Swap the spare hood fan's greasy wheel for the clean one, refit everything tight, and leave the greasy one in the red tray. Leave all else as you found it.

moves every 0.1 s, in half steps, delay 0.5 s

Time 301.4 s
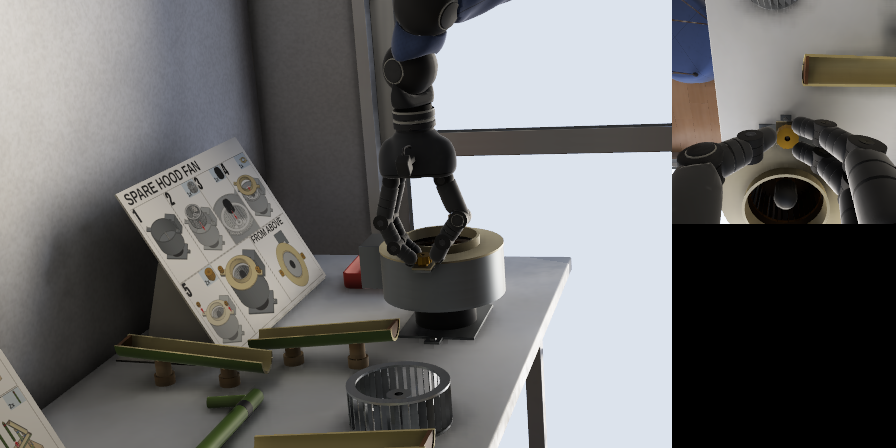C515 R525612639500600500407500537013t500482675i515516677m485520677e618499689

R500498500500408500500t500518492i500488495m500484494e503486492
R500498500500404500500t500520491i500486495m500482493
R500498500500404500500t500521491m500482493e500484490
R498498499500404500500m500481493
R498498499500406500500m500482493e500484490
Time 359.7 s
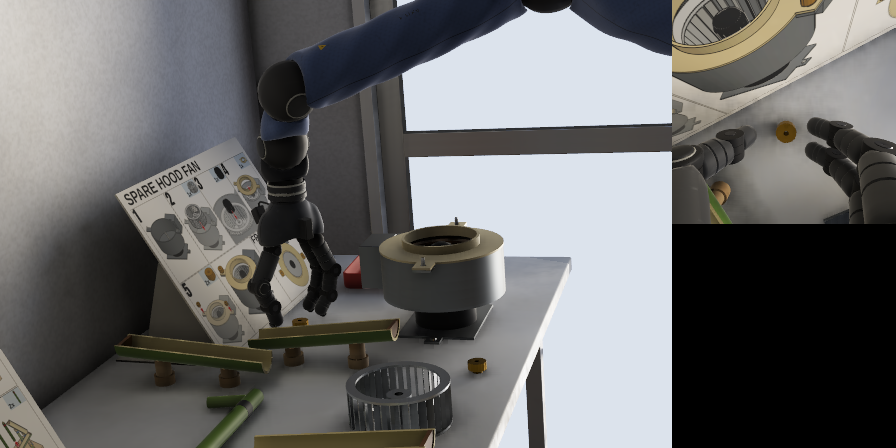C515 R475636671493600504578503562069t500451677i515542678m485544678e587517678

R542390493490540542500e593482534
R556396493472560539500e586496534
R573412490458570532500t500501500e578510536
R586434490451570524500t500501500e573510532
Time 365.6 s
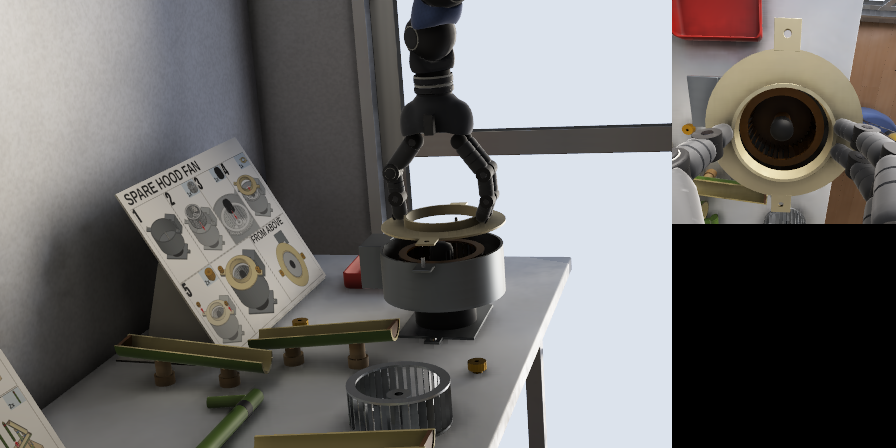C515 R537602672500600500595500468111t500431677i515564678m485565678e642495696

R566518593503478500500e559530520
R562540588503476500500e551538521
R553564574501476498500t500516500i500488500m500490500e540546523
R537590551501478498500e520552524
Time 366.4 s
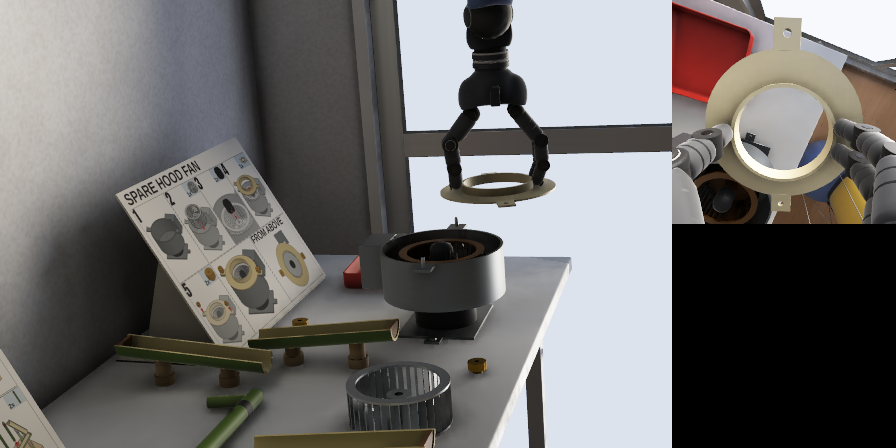C515 R564606712500600499600500500111t500431677i515564678m485565678e672504704

R502574497502494501500t500513501e497566522
R501552496e499558519
R500530497502498501500t500507500i500495500m500496500e502544514
R500510497502496501500t500501500i500500499m500500499
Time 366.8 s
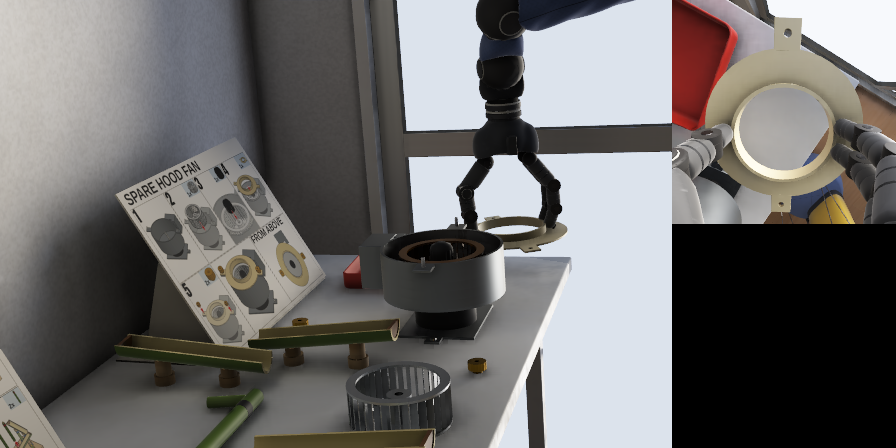C515 R567631717501600500599499513111t500431677i515565678m485565678e671515709

R502500497500496500500t500498500i500501500m500501500
R501498496500496500500t500497500i500503500m500503500
R500496497t500497500i500504500m500504500
Rt500493500i500508500m500507500
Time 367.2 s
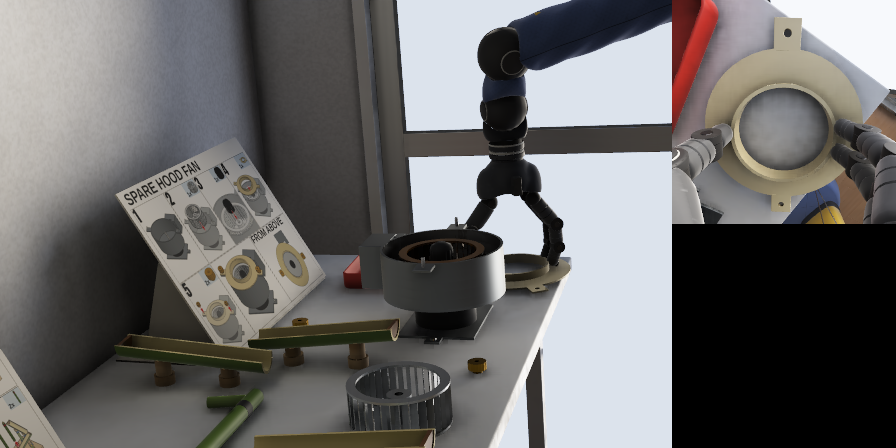C515 R567644717500600500599499517112t500431676i515565678m485566678e671526712

Rt500495500
Rt500497500
hold
hold
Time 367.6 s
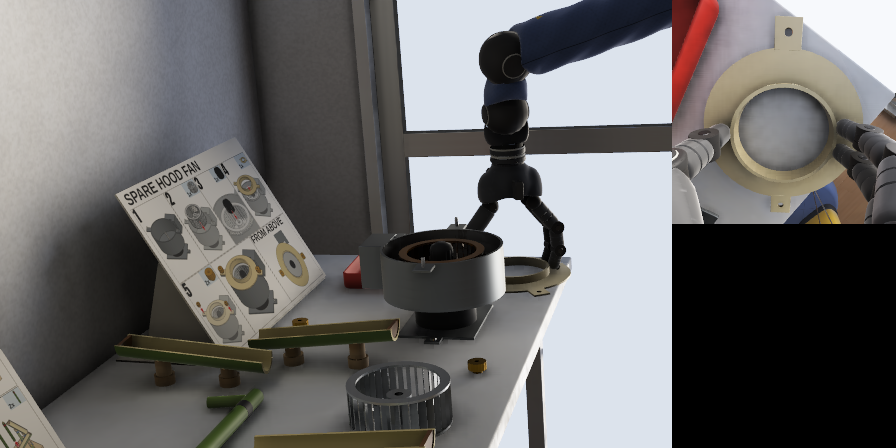C515 R567644717500600500598500519118t500428676i515568678m485569678e672527712

R502472497503504502500
R501448496507510507500
R501432491515530520500
R501428488524552532500t500508500i500495500m500495500e584512499
R499428484523566541500t500515500i500487500m500488500e583520497
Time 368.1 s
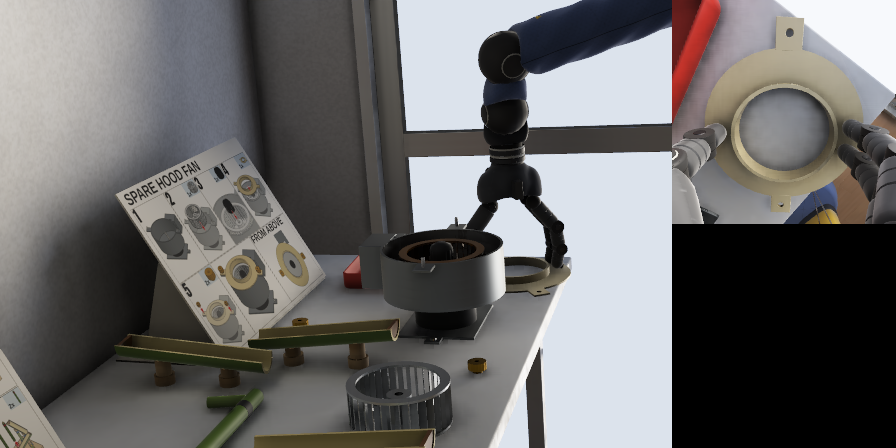C515 R567644717500600500598500519128t500423676i515575678m485574678e671527712

R495434479516570543500m500487500e564520496
R490442476509572543500t500508500i500487500m500487500e548516497
R487446474503574544500t500503500i500487500m500487500e533512499
R486452471496570544500t500502500i500487500m500487500e518508498
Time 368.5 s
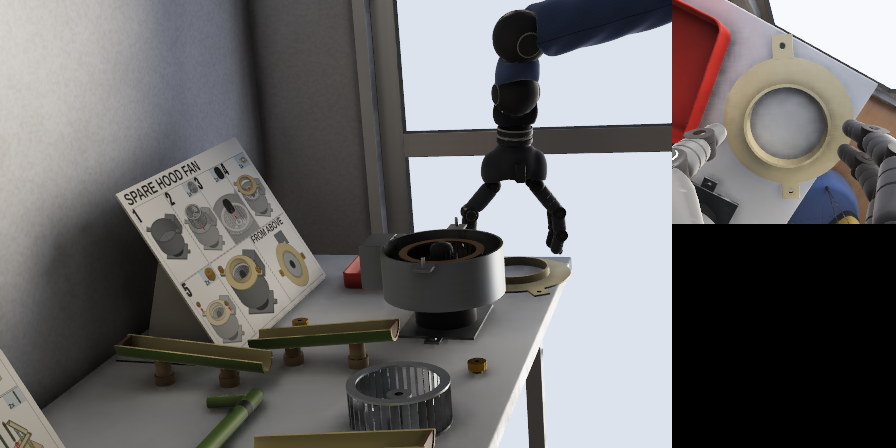C515 R567631716487598513599513498127t500425676i515574678m485574678e684527712

R483454468490570545500t500505500i500487500m500488500e510502500
R483458466484568543500t500508500i500488500m500488500e498494499
R481464464481566541500t500510500i500488500m500488500e488486499
R481468464478564541500t500509500i500488500m500488500e484486498
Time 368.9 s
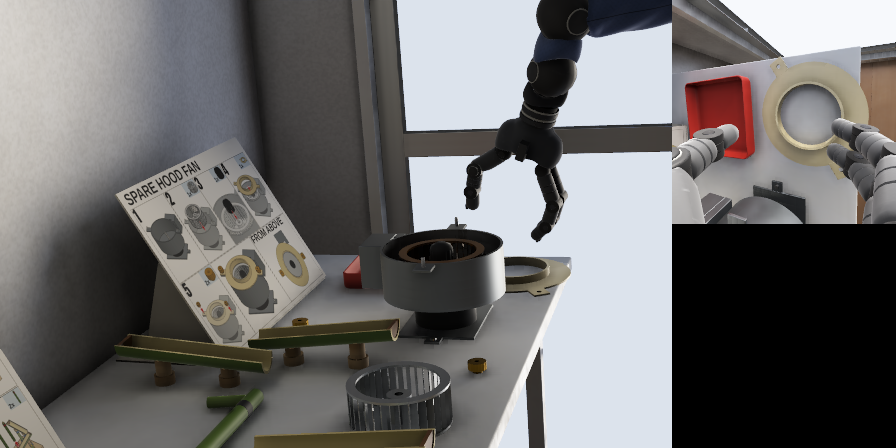C515 R565618712469590532576543451098t500438676i515558678m485558678e694529711

R478472462475562539500t500512500i500488500m500488500e477482498
R478474462471564538500t500512500i500495500m500495500e470480498
R476476461469564537500t500512500i500495500m500495500e463476496
R475480460466564535500t500512500e457474494
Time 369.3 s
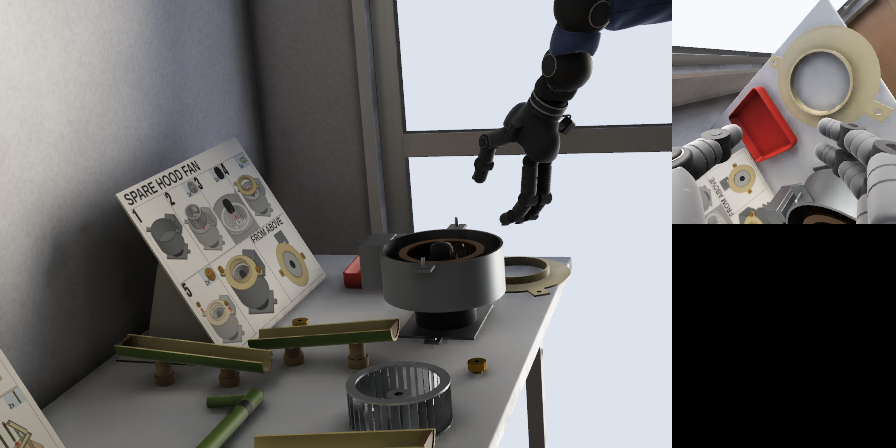C515 R561610706460582541525553419076t500445676i515544678m485543678e693526711

R474482457462564532500t500503500i500496500m500496500e456472493
R474484457460566528500t500501500i500499500m500499500e453468491
R472486456458568524500t500503500i500499500m500498500
R469488454458570522500t500512497i500493498m500493498
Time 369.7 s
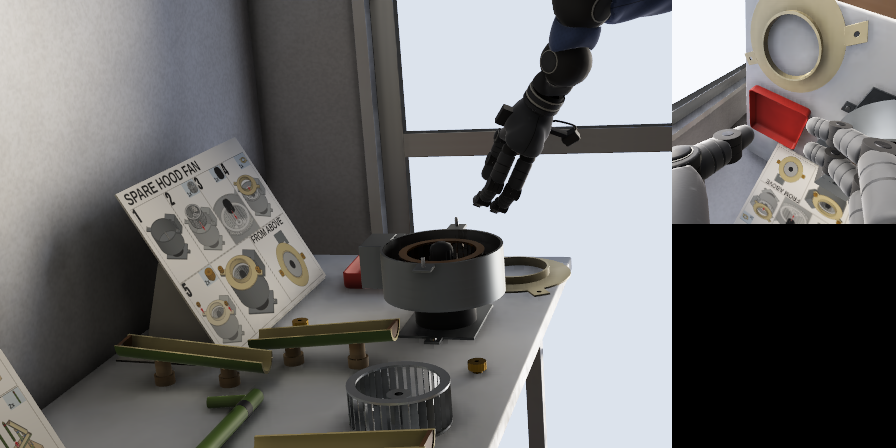C515 R556605699458579544471534411053t500459676i515534678m485534678e686520710

R468492452456572518500t500501500i500500501m500499500e441476490
R467498450452576512500t500500501i500501500m500502500e440456477
R464500447451578507500i500504501m500504501e435450471
R462502446454576499500e429468476
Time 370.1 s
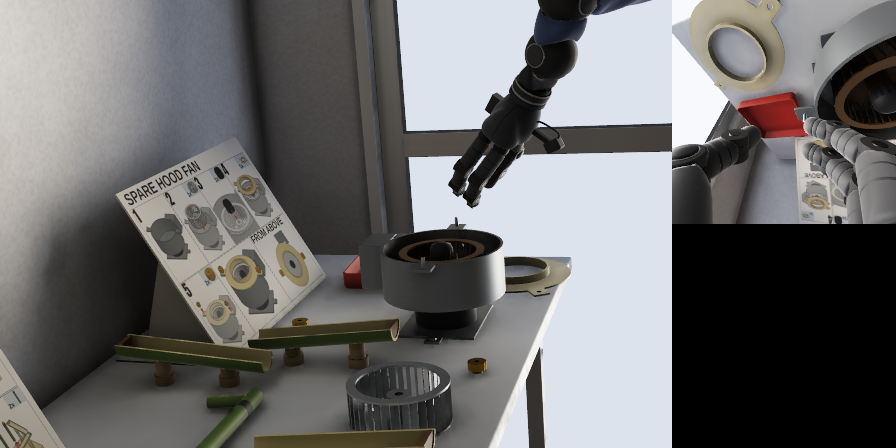C515 R550602690462583541426499432045t500463677i515531678m485531678e674512707

R462510446454576489500e422464472
R464518450456570483500e416478473
R465520453462560478500e417500483
R472522463471546479500e428518491
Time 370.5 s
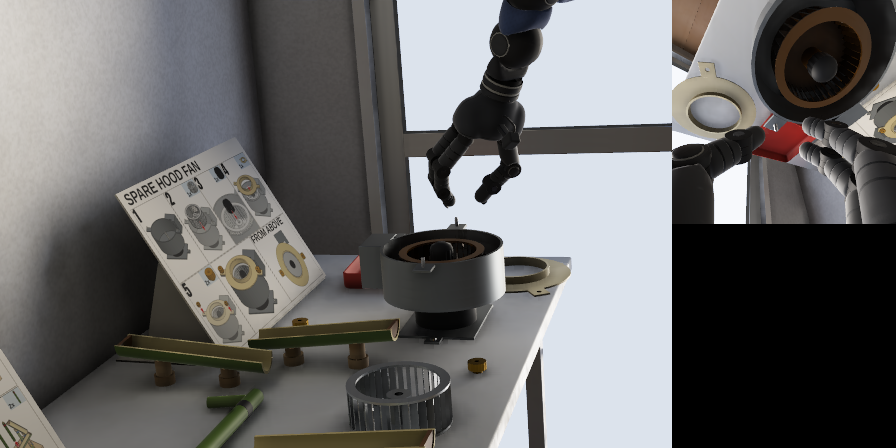C515 R543602679473592529404476487041t500467677i515531678m485530678e659502702

R485512480484524488500
hold
hold
hold
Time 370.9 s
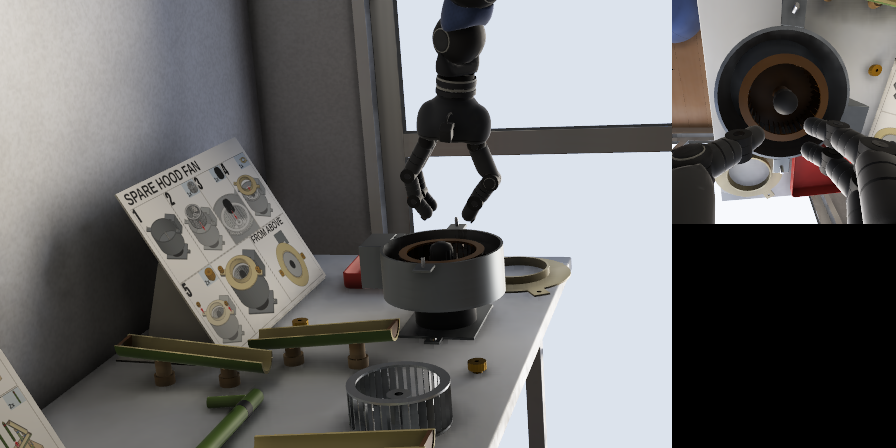C515 R535606668494600508410492542042t500467677i515531678m485531678e641497697

hold
hold
R498500499
R498500499500500500500
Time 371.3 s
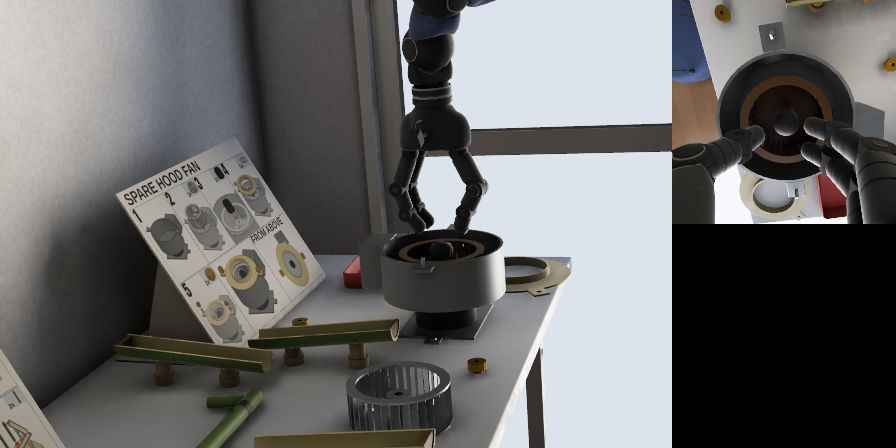C515 R534608666500600500414500552042t500467677i515531678m485531678e636499696

hold
hold
R501510496500502500500t500502499i500499500m500499500
R502524497t500504499i500498500
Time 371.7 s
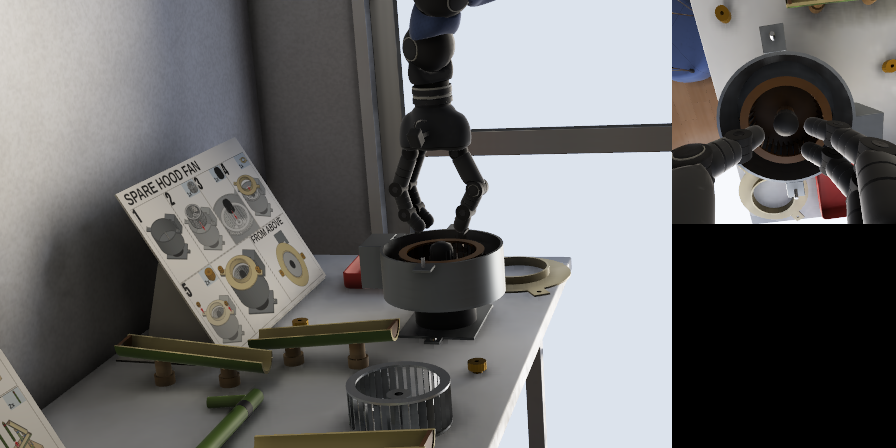C515 R533608666500600500414500551042t500467677i515531678m485531678e636499696

R501534498500502500500t500501499i500501500m500501500
R501534498500504500500i500499500m500499500
R502528497t500499500
R501520496t500504500i500496500m500496500
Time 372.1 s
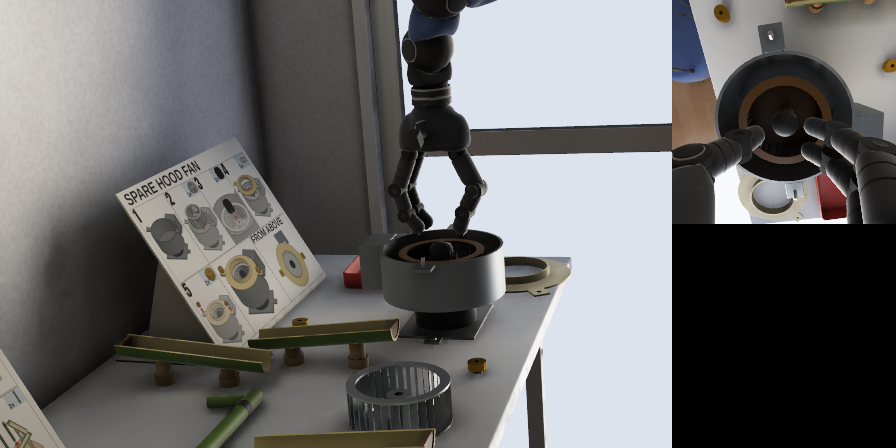C515 R533609666500600500415500552042t500467677i515531678m485531678e635500696

R501514496i500495500m500496500e498508503
R501508498m500496500
R501502498500498500500t500504500i500495500m500496500
R502500497500496500500t500504500i500495500m500496500
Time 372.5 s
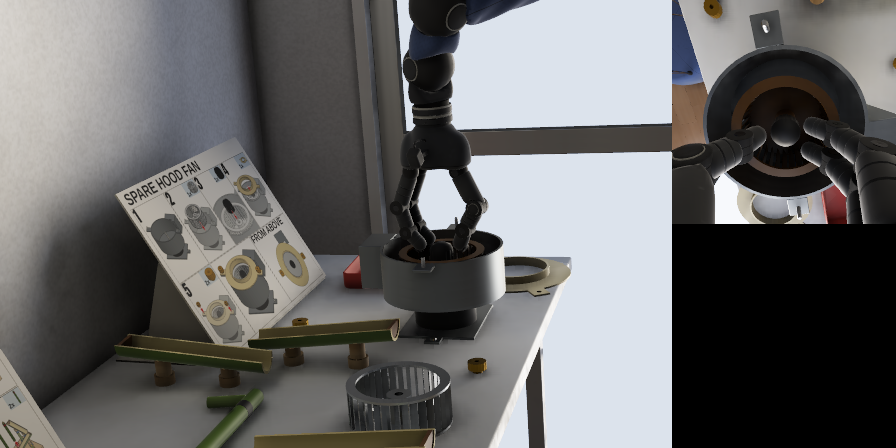C515 R533617666500600500416500554040t500468676i515531678m485530678e634504698

R502498497500496500500m500496500
Rt500504499i500497499m500497499
Rt500515495i500489496m500488496
Rt500524490i500481493m500481493
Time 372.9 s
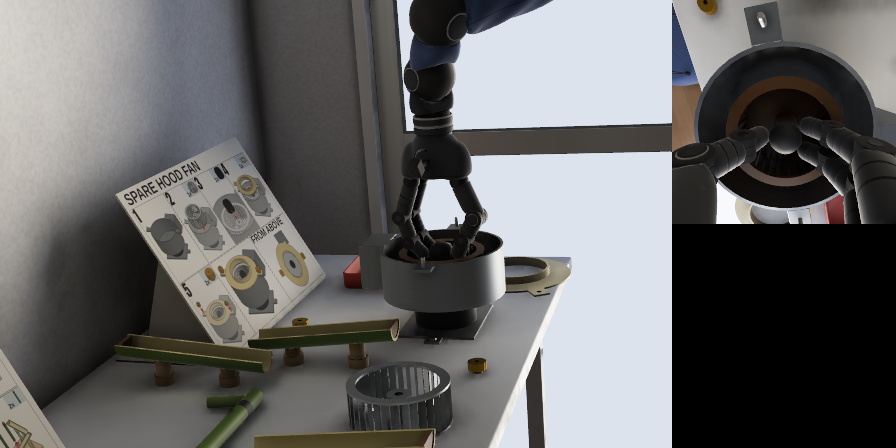C515 R533619666500600500415500553030t500473676i515526678m485526678e633504698

hold
Rm500482494
Rt500521491m500483494
R501494498t500520492i500484494m500484494
Rt500519493i500484495m500485495
Ri500485495
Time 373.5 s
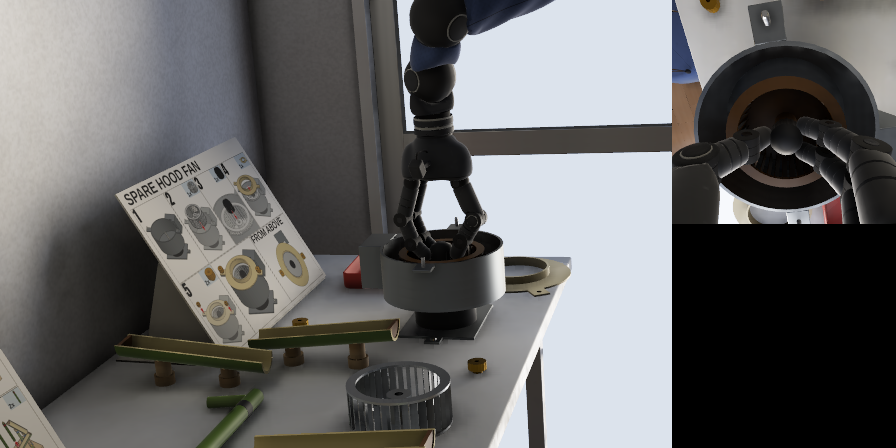C515 R533619666500600500415500552023t500476676i515522678m485523677e633505698

Rt500518493m500486495
hold
R501494498500478500500t500517494i500486496m500487496
R501494498500440500500e500492497
R503494500500412500500
R503494500500404500500t500516494i500486495e500484493
R502494501500402500500t500515494i500487495m500487496
R500494500500404500500t500514495i500487496m500488496e498482489
R500494500500402500500t500513495i500488496
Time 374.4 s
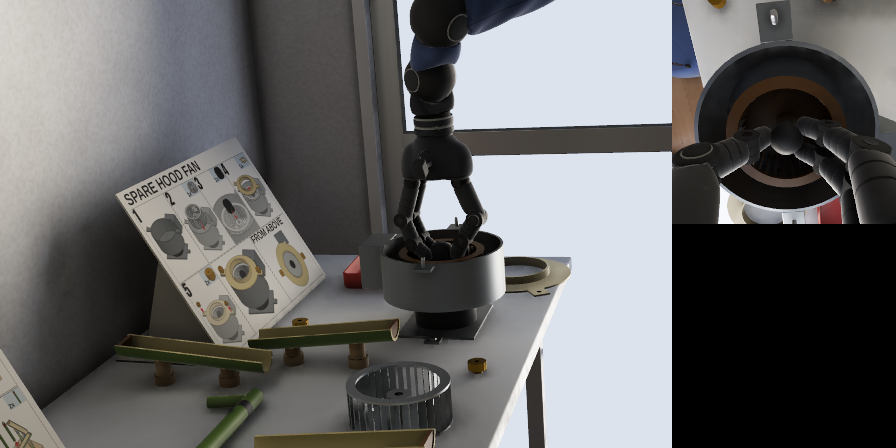C515 R533619666500600500406500535024t500476676i515523678m485523677e634504698

R500494500500404500500m500489496e495484489
R500494500500406500500t500512495
R500494500500404500500m500489497e494482488
R500494500501402498500
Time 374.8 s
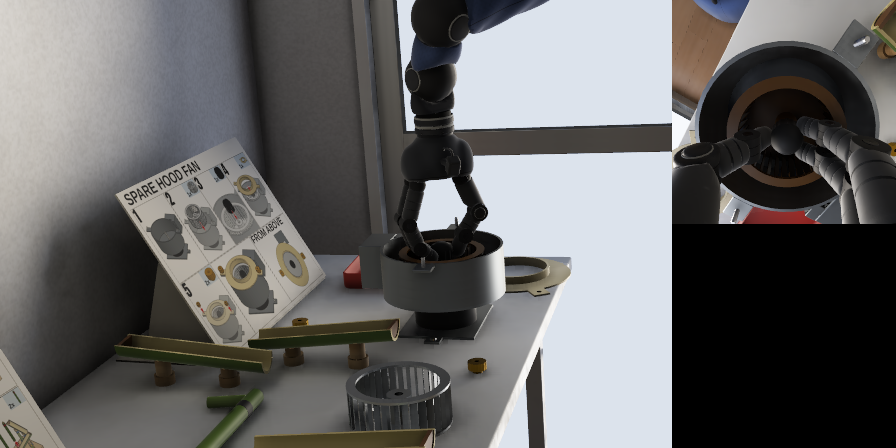C515 R533619666500600500406500465024t500477676i515523678m485523678e634500696

R500494500502402501500e490480483
R500494500502402501500
R501494498500400500500e494480484
R500494500500400500500t500513496m500488496
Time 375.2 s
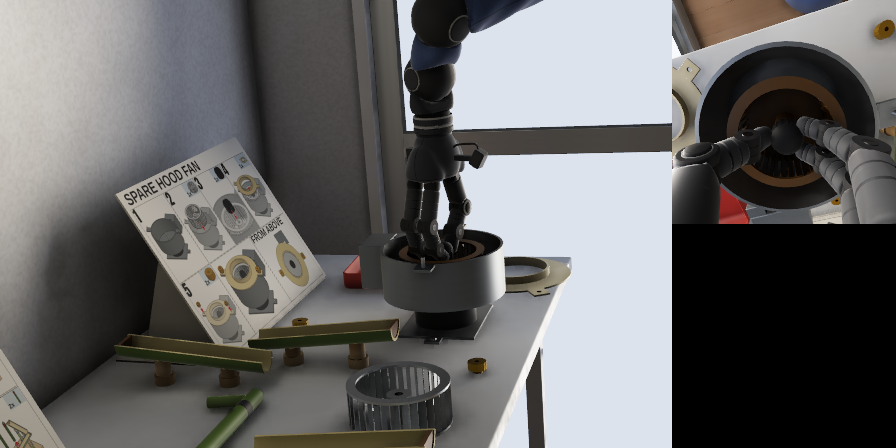C515 R533619667500600499452499412024t500477676i515523678m485524678e633496694

R500494497500400500500e491478481
R501494498502400501500
R500494497502400501500e491476481
R501494498502400501500
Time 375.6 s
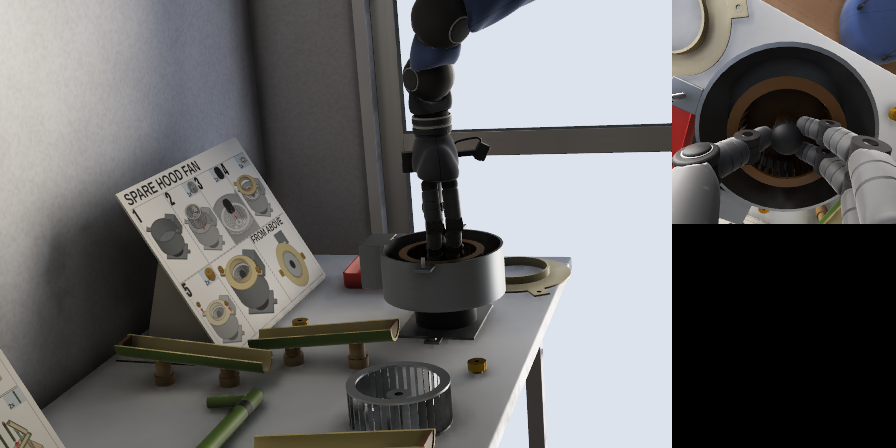C515 R533619667500600499523499403024t500477676i515523678m485524678e632491690

R501494498500400500500t500511496i500489497m500489497e489478480
R501494498500400500500m500490497
R501494498502400501500t500511496i500490497e490476476
R501494498502400501500t500510496i500491497m500491497
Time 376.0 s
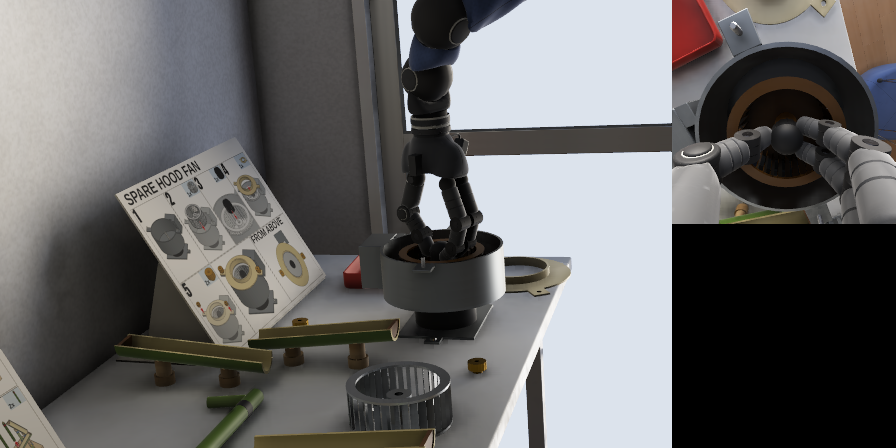C515 R532619666500600499583500445024t500477676i515523678m485524678e631486686

R501494498500404500500
R501494498500406500500m500492497e496496495
R501494498500404500500t500511496e498504503
R501494498500404500500e499506504
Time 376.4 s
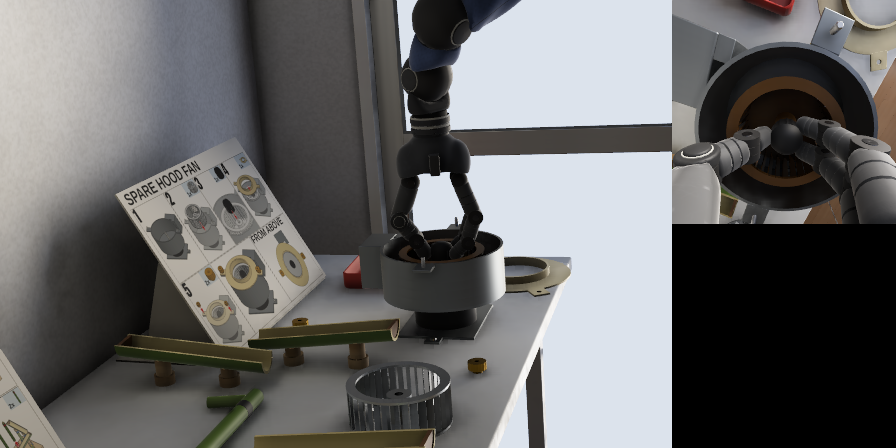C515 R532619666500600500599500516024t500476676i515522678m485523678e630480682

R501494498500424500500t500513495i500490496m500491497e500508507
R501494498502460501500t500514495m500490497e501514513
R501496498502486501500t500507498i500495499m500495499e503518517
R501494498500494500500t500499500i500500501m500501500e503522517
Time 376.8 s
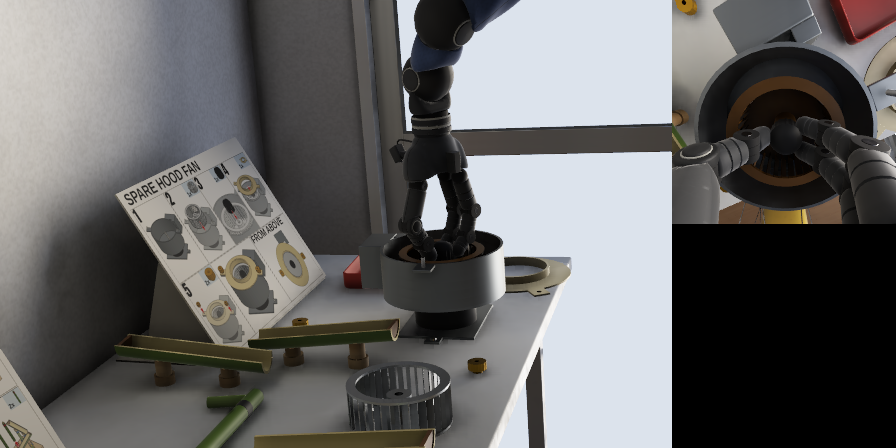C515 R533619665500600500564500577024t500475676i515522678m485523678e629478679

R498494499500518500500t500498500i500502500m500502500e505546535
R498496499500560500500t500497500i500503500m500503500e505558545
R498498499500590500500t500497500i500504500m500503500
R498498499500600500500t500494500i500508500m500506500
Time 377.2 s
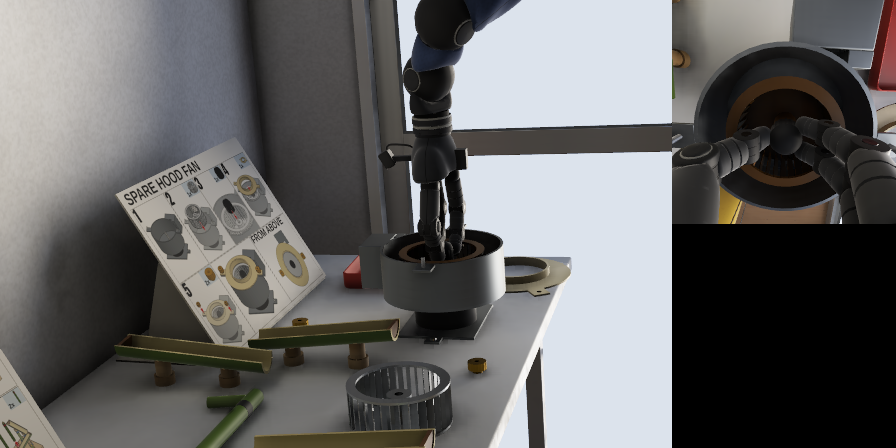C515 R533619665500600500533500595024t500475676i515522678m485522678e630480681

R498496499503600500500e498526516
R501498498501600498500m500504500
R500496497500600500500e498526516
R500498500500600500500m500501500
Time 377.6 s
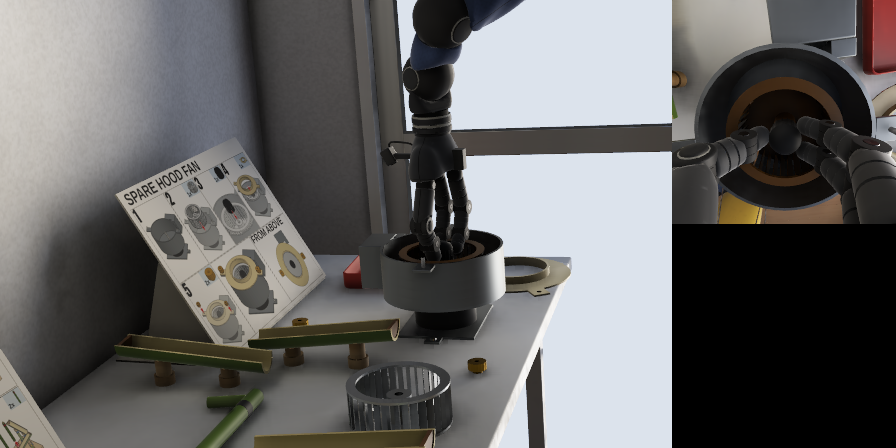C515 R533619666500600499565500576031t500472677i515525678m485525678e632488688

R500498500502598501500m500501500e500524514
R503498500502600501500
R503496500500598500500e501524513
R503498500500598500500
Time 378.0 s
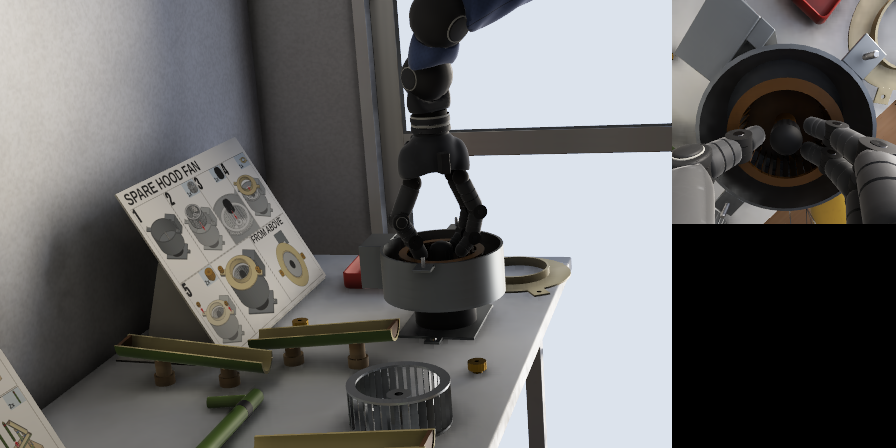C515 R532619666500600500599500511041t500467677i515531678m485531678e632494692

R501498498500598500500e499522512
R502498497500596500500
R504498498501594498500
R504498498501596498500e497522510
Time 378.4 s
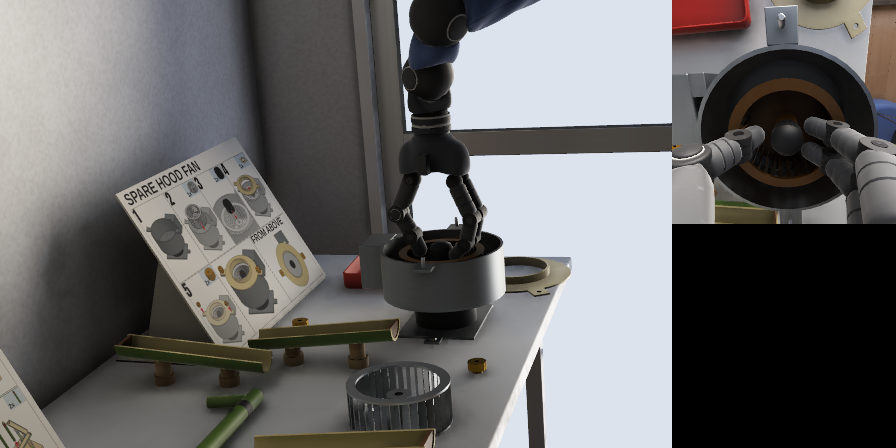C515 R532619667500600500581500441042t500467677i515531678m485531678e633498695

R502496497500596500500
R502496497500594500500e503518510
R504498498500596500500
R502496497502596501500e499520509
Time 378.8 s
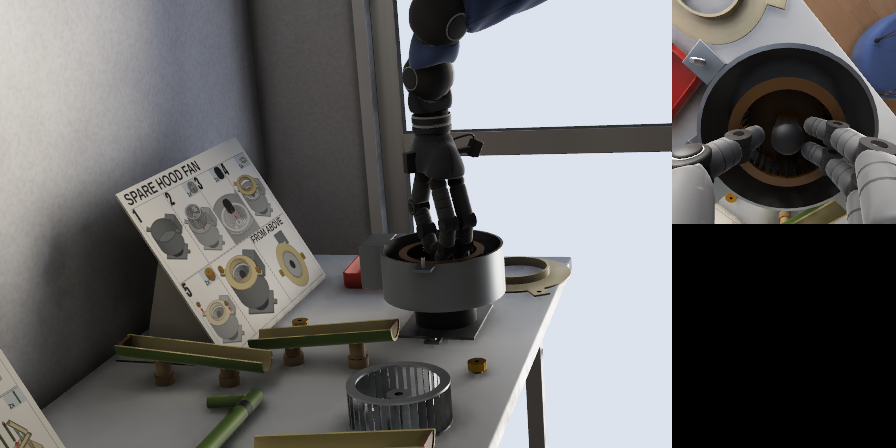C515 R533619667500600500522500402042t500467677i515531678m485531678e633503697

R502496494502596501500
R503498495500596500500e499520509
R503498495500596500500
R502496494500596500500e498516506
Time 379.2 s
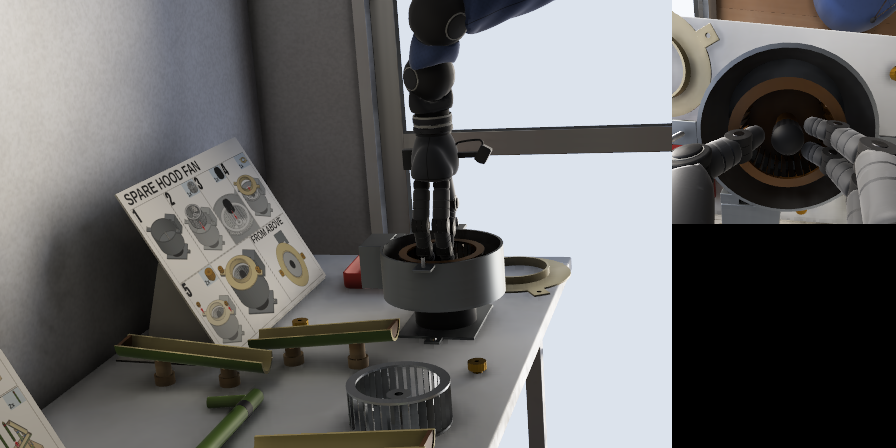C515 R533619667500600500452500412042t500467677i515531678m485531678e634506699

R500498493500596500500t500503500i500496500m500497500
R499498494500596500500t500510500i500494500m500495500e498516506
R501498496500596500500t500505500m500495500
R501496496500578500500t500505500i500494500m500495500
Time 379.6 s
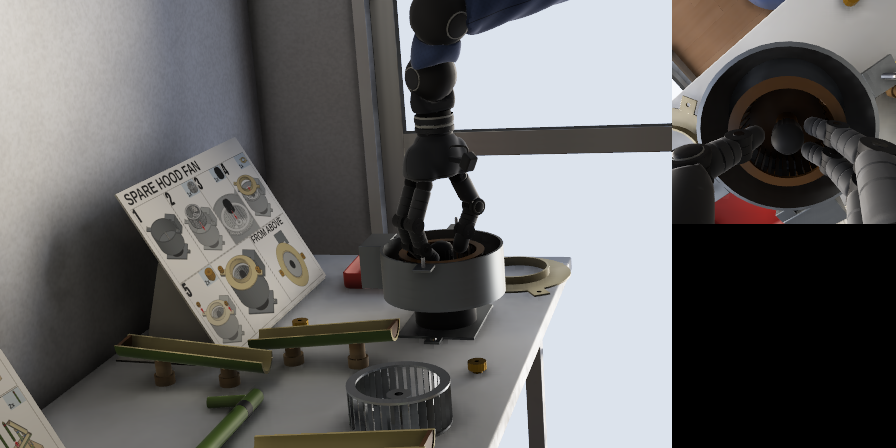C515 R534619666500600500406500465042t500467677i515531678m485531678e634510701

R502496497500540500500t500503500i500495500m500495500
Rt500501500i500499500m500499500
R501498498t500506498i500495498m500496499
Rt500513495i500489496m500491497
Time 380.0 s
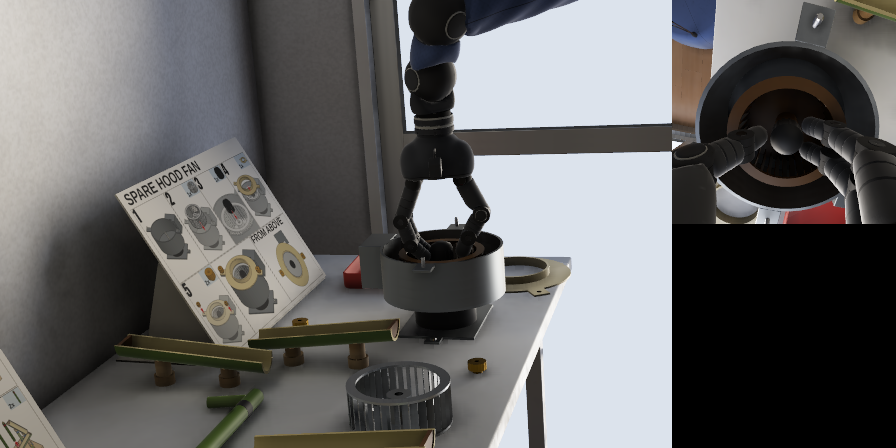C515 R533619666500600500407500536031t500474677i515527678m485528678e634513702

R501498498500482500500e498498499
R501496498500446500500t500513495i500488496m500491497
R501496498500416500500t500514495i500487496m500490497e501488496
R502496501500404500500t500513495i500489496m500492497
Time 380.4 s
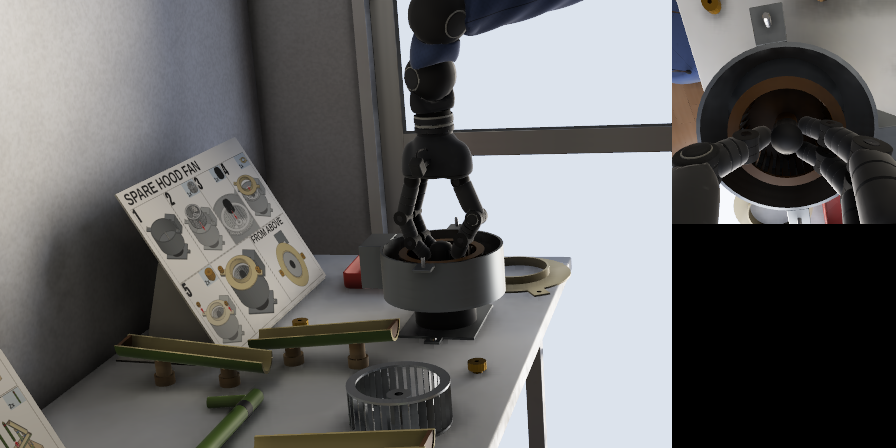C515 R534619666500600500414500552027t500475677i515525679m485525678e634514703

R500494500500404500500t500514495i500487496m500490497e499486494
R500496500500404500500t500516494i500486495m500489496
R500496500500404500500e497488493
R500494500500404500500t500517493i500484495m500487496
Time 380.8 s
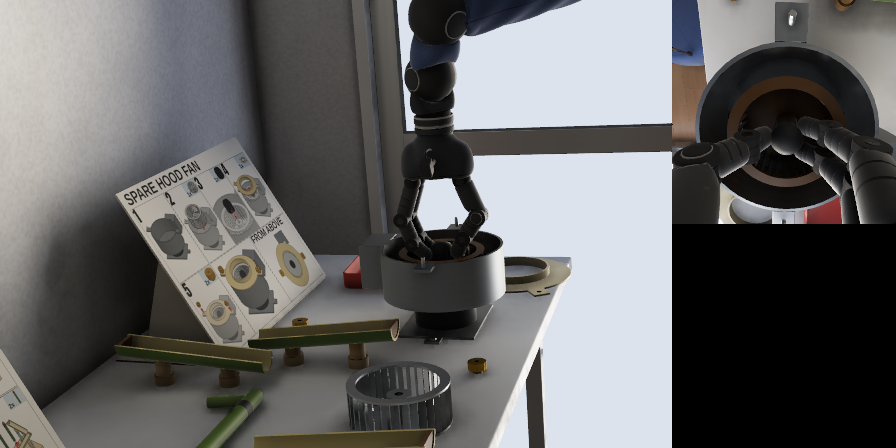C515 R534619666500600499402500519023t500477676i515524678m485522677e634512702

R500494500500404500500t500517494e496488492
R500494500500406500500
R498494499502406501500e494486491
R498496499502404501500t500515494i500485495m500488496
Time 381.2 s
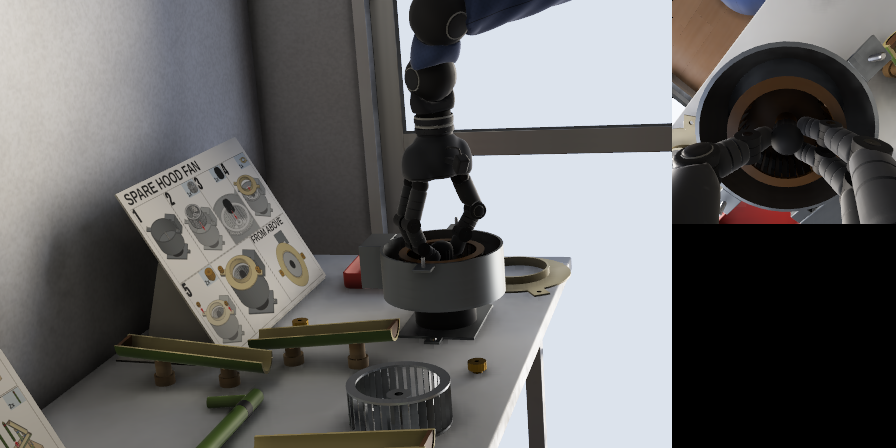C515 R533619666500600499413500450023t500478676i515524678m485522677e634509701

R500496497500404500500t500514495i500486496e495482489
R500496497501402498500t500513495i500487496m500490497
R500496497501402498500
R500496497500402500500t500512495i500488496e497484490
